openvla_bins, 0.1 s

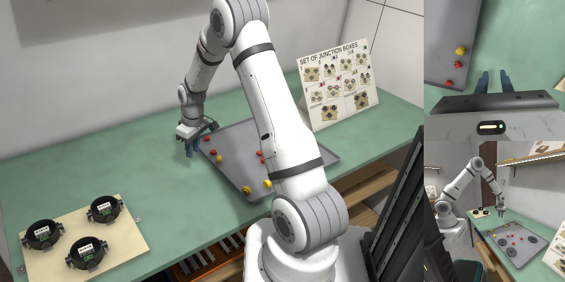R -64 34 1160, -3 78 62, -57 50 -66, 26. Base. Camera 824, 0 -80 -60

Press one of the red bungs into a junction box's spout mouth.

140 120 141 128 125 124 61 128 128 128
